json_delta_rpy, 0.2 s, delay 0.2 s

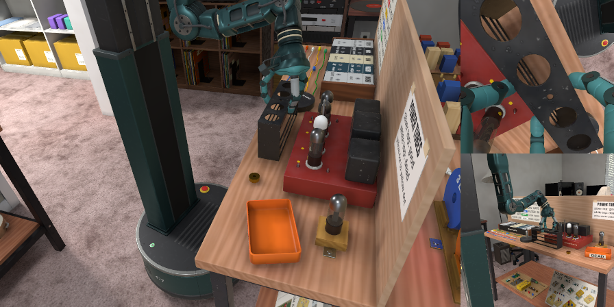R 407 23 125, -4 0 -100, -66 75 2, 64, tips 0 -36 150, 43 25 153, -31 18 151. Camera 712 -711 558, -45 65 -61, 85 53 -6

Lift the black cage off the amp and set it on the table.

{"arm": {"position": {"x": -0.1, "y": 0.0, "z": -2.5}, "grip": 0.34}}
